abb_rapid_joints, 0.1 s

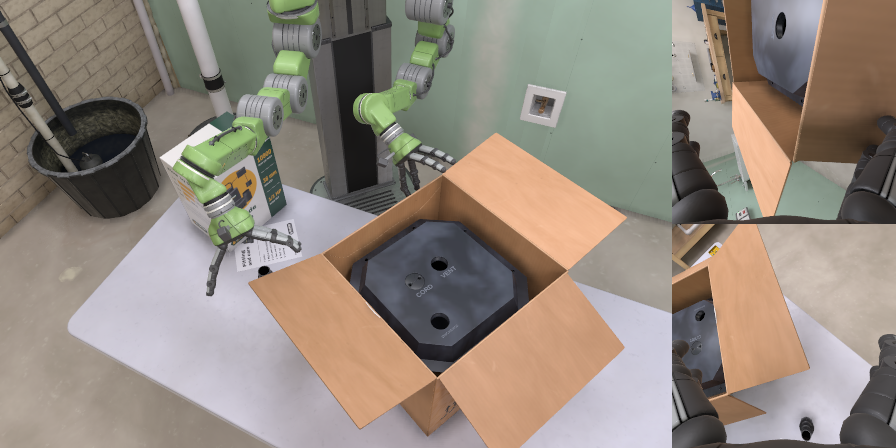R joints 33 59 38 20 64 -110 101, 727 -479 494, 59 19 -79, 4 -98 -21, 126, tips 18 -101 127, 18 102 129, -18 102 128, -18 -101 129. L joints -46 -23 85 55 -18 -110 93, 543 10 391, 76 37 -53, -48 -23 -85, 126, tips 18 100 128, 18 -101 129, -18 -101 129, -18 102 130. Torso joints 542. Camera 1373 -422 1387, -62 12 -78, 30 95 -9
T_ROB_R: MoveAbsJ [33.3,59.2,37.9,19.8,64.4,-110.3,101.2], vmax, fine, tool0;
T_ROB_R: g_MoveTo 126.1;
T_ROB_R: Set_thumb [18.4,-101.2,127.1];
T_ROB_R: Set_index [18.4,101.5,129.1];
T_ROB_R: Set_middle [-18.4,102.5,128.5];
T_ROB_R: Set_ring [-18.4,-101.0,129.5];
T_ROB_L: MoveAbsJ [-46.1,-22.7,84.6,55.5,-18.2,-110.4,93.4], vmax, fine, tool0;
T_ROB_L: g_MoveTo 126.1;
T_ROB_L: Set_thumb [18.5,99.8,127.5];
T_ROB_L: Set_index [18.4,-101.2,129.3];
T_ROB_L: Set_middle [-18.4,-101.2,129.3];
T_ROB_L: Set_ring [-18.4,101.9,129.7];
Set_torso [542.5];

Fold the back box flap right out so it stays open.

T_ROB_R: MoveAbsJ [33.3,59.6,37.4,19.6,64.2,-110.0,101.1], vmax, fine, tool0;
T_ROB_R: Set_thumb [18.4,-101.8,126.5];
T_ROB_R: Set_index [18.4,102.0,128.4];
T_ROB_R: Set_middle [-18.4,102.6,128.7];
T_ROB_R: Set_ring [-18.4,-101.9,128.9];
T_ROB_L: MoveAbsJ [-42.7,-19.4,79.9,52.4,-20.3,-102.8,91.4], vmax, fine, tool0;
T_ROB_L: Set_thumb [18.5,101.4,126.1];
T_ROB_L: Set_index [18.4,-102.1,128.5];
T_ROB_L: Set_middle [-18.4,-102.1,128.5];
T_ROB_L: Set_ring [-18.4,105.0,125.2];
